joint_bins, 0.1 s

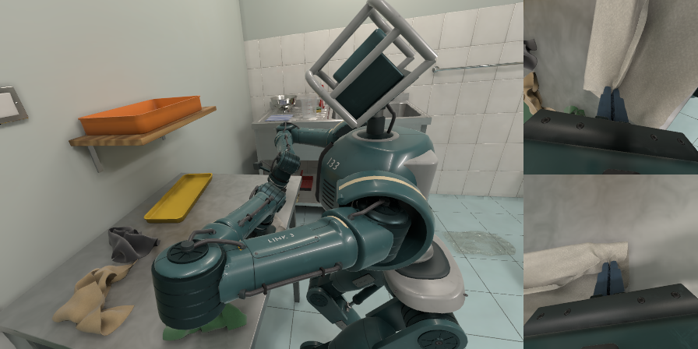R joints 88 35 -92 140 55 -97 103, 369 -96 853, 53 0 -85, -1 -100 0, 2. L joints 101 42 -104 142 60 -85 13, 368 126 853, 50 -1 -86, -86 1 -50, 2. Torso joints 271. Base. Camera 121 606 1330, 28 -86 -42, -96 -26 -10

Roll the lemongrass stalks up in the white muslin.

127 128 127 129 127 127 129 7 127 128 128 129 127 128 129 7 128 128 128 128
